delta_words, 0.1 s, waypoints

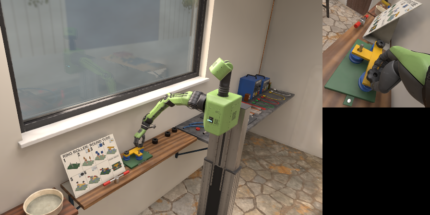R -124 1152 1849, 5 100 -5, -76 1 -65, 30, tips 11 25 124, 25 70 125, 5 69 124, -10 43 56. Base. Camera 1243, 2 40 92, 100 -5 0

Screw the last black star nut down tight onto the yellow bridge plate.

R left 1 near 1 tipnear 3 cw 7 tipright 3 close 15t513532488i497484496m500487495r500500500 B500500500
